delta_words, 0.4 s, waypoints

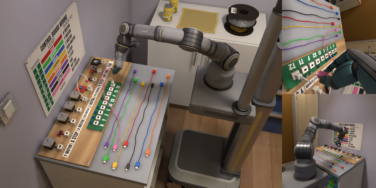R -132 960 1034, -44 89 16, -1 17 -99, 2, tips 13 29 104, 13 50 106, 5 37 54. Base. Camera 1960, 0 74 68, 100 0 0

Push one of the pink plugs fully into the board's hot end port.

R left 20 down 45 near 17 tipnear 8 cw 11 tipleft 13 close 2t501511496i502489496m500500499 B500500500
